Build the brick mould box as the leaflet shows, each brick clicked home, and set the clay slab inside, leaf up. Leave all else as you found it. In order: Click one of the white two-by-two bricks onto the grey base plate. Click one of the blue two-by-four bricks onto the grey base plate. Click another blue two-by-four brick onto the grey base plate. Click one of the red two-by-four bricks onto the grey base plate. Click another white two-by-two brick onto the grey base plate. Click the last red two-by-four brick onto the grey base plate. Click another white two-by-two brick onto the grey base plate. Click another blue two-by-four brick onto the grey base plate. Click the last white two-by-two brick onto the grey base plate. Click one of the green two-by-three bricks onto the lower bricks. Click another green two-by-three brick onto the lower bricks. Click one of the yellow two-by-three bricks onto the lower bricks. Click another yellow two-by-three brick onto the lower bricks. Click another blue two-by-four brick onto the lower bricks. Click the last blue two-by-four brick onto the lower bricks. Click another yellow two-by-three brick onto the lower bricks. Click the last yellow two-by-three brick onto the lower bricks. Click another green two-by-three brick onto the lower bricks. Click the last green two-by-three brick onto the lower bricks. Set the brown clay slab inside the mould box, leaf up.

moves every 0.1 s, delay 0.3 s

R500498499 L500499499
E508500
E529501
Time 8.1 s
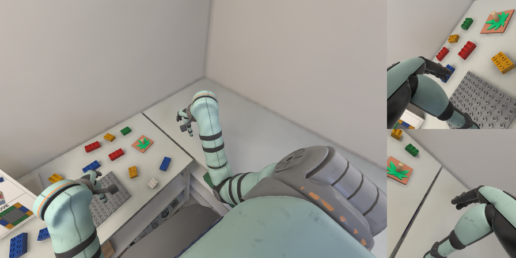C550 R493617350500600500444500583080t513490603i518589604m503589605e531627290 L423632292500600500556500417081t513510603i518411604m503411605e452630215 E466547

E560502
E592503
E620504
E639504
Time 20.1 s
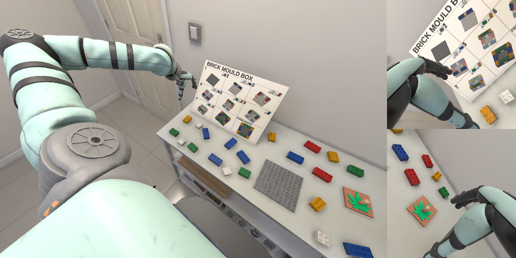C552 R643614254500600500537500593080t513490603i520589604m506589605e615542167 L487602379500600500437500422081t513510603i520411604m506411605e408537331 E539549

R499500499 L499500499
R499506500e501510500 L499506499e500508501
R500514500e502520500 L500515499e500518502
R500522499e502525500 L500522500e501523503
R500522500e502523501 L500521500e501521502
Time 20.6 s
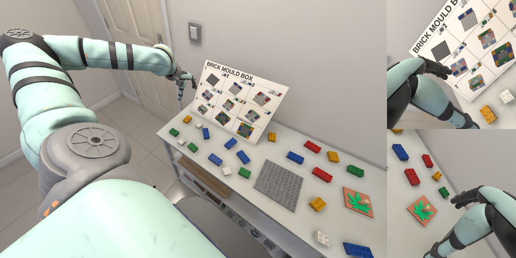C552 R643615254500600500537500593080t513490603i520589604m506589605e615541167 L487602379500600500437500422081t513510603i520411604m506411605e408537331 E539549

R499519500499500500500e502520501 L500519499e501519501
R499519499e501520501 L499520499e501520501
R499520499e501520500 L498520499e501520501
R499519499501500500500e501520500 L499519499e501518501
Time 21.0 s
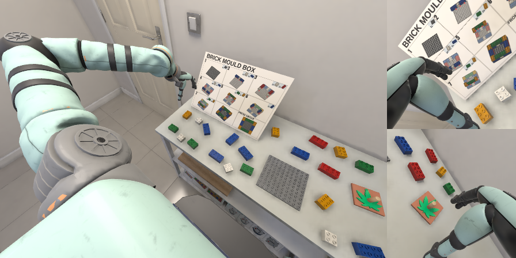C553 R641616251500600500537501593080t513490603i520589604m506589605e614543165 L485603376499600500437499422081t513510603i520411604m506411605e406537329 E539549

R500516499e500517500 L499516499e502515501
R499510499e499512500 L499509499e501511499
R498502499e499506500
hold
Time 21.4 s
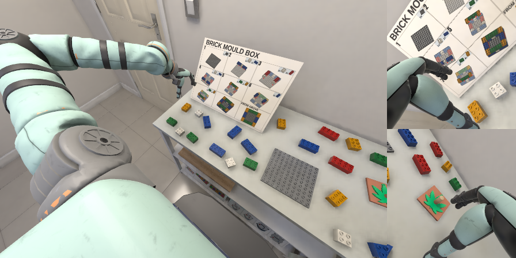C555 R638615248500600499537501593080t513490603i520589604m506589605e612542162 L482602373499600500437500422081t513510603i520411604m506411605e403535325 E539549

hold
L498499498
hold
E498500
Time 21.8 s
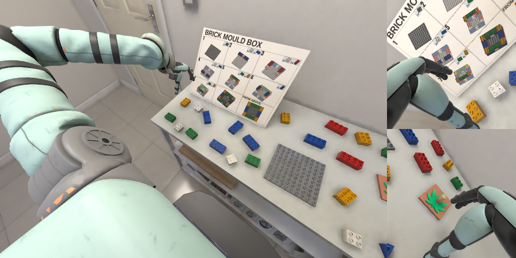C556 R636611245500600500537500593080t513490603i520589604m506589605e609538159 L479598370500600500437500422081t513510603i520411604m506411605e401531321 E539549

E483501
R500499499 E454502
E420505
E391507
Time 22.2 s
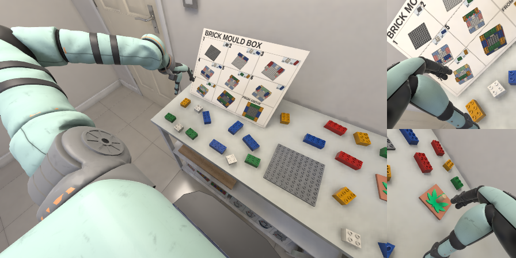C556 R636611246500600500536501593080t513490603i520589604m506589605e610538160 L478598370500600500438500422081t513510603i520411604m506411605e400531321 E539549

E372508
E367508
E377507
E400506
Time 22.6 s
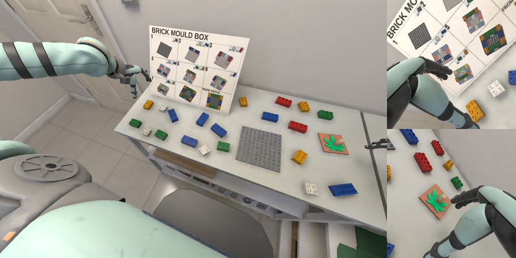C559 R623611293500600499502501600080t513490603i520589604m506589605e628537203 L433598355500600500469500405081t513510603i520411604m506411605e376530282 E518551

E435504
hold
hold
hold
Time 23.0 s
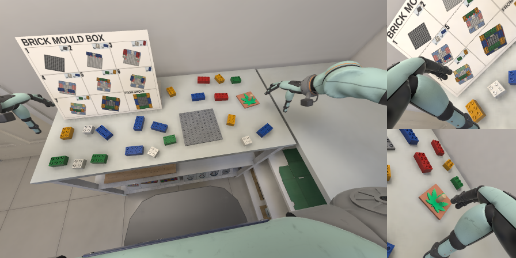C561 R578610347500600499453501588080t513490603i520589604m506589605e626537270 L381597307500600500519500402081t513510603i520411604m506411605e368530216 E489552

hold
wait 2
L505497506t500499500i500503501m500501500
L511496513501502500500t500494501i500509501m500507500
L515502518501503500500t500489501i500514501m500512500
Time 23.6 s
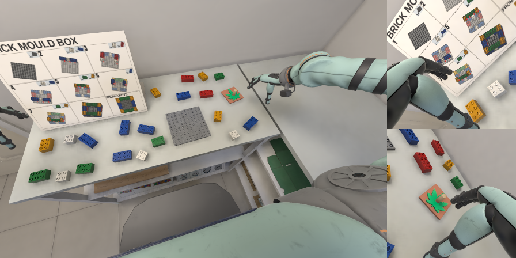C561 R569610352500600499446501584080t513490603i520589604m506589605e623537280 L376597299500600500526500404081t513510603i520411604m506411605e369530207 E485553

L516511520500503500500t500485501i500512500m500512500
L512524515500504500500t500487500i500510500m500512500
L507534508500504500500t500496500i500501500m500502500
L504534503501504500500t500486499i500507500m500508499
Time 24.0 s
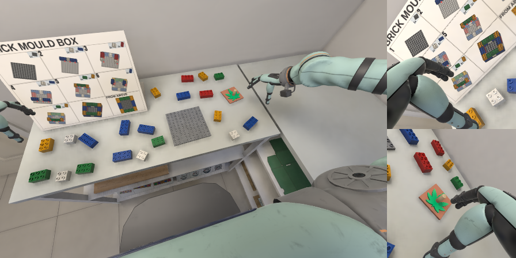C561 R569610353500600499446501584080t513490603i520589604m506589605e623537280 L380598304500600500524500403075t513505604i520420606m506416605e367536211 E485553

L502530500501503500500t500498500i500502500m500504500
L501523499501502500500t500490500i500504500
L501517499t500503500i500499500
L500509499500501500500t500503500
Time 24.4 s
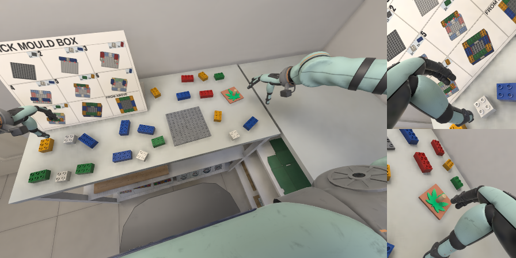C561 R569610352500600499446501584080t513490603i520589604m506589605e623537280 L384611309500600500518500402055t513493605i520427606m505426605e365549217 E485553

hold
hold
hold
L500506498t500497500i500502500m500503500
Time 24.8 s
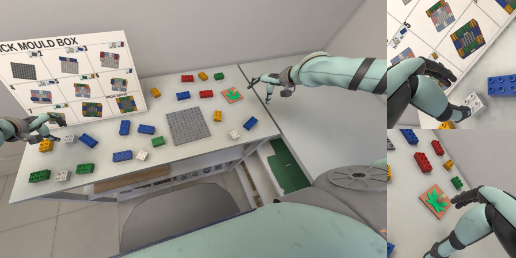C561 R569610352500600499446501584080t513490603i520589604m506589605e623537280 L384619309500600500516500401047t513489604i520430606m505430605e365554218 E485553

L499514498t500496500i500501500m500502500
L499516498500500501500t501488499i500505500m500505499
L499516497t500499500i500501500m500501500
L500516498t500492499i500505499m500505499
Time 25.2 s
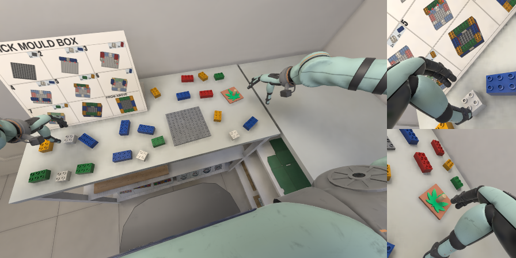C561 R569610352500600499446501584080t513490603i520589604m506589605e623537280 L384622309500600500516500401048t513491604i520430606m505431605e365555218 E485553

L500515499t499500501i500502500m500502501
L500510499t500497500i500505500m500504500
L500505499t500497500i500505500m500504500
L500502499t500496500m500505500
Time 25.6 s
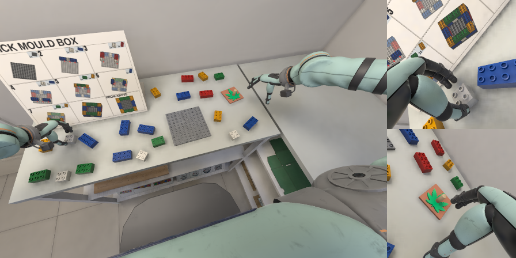C561 R569610352500600499446501584080t513490603i520589604m506589605e623537280 L384629308500600500516500401037t513484604i520434605m505435605e365560219 E485553

Lt500496500i500505500m500505500
Lt500501500i500504500m500499500
Lt500495499i500502500m500502499
Lt501482495i499507498m500507497
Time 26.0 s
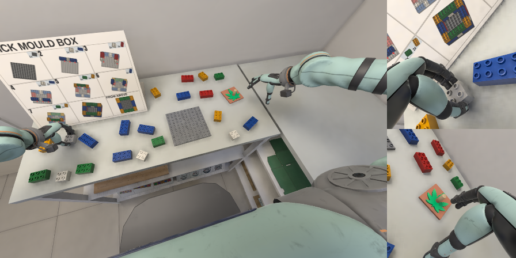C561 R569610352500600499446501584080t513490603i520589604m506589605e623537280 L384632308499600500516500401031t513481604i520438605m505438605e366562219 E485553

L500497499t503471490i499512497m499513496
L500489499t503471489i499514496m499514495
L502480500500500499500t503471489i499515496m499515495
L511475503500499499500
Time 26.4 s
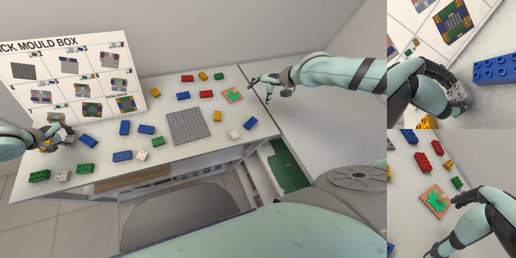C561 R569610352500600499446501584080t513490603i520589604m506589605e623537280 L384632308499600500516500401028t513480604i520440605m505440605e366562219 E485553

L519476505
L514485504
L505494501500499500500
hold
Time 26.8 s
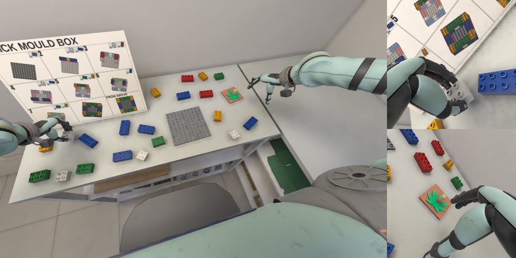C561 R569610352500600499446501584080t513490603i520589604m506589605e623537280 L387624309500600500517500401026t513479604i520440605m505440605e365558219 E485553

hold
L521498506
L542497513500499500500
L549497516500498500500
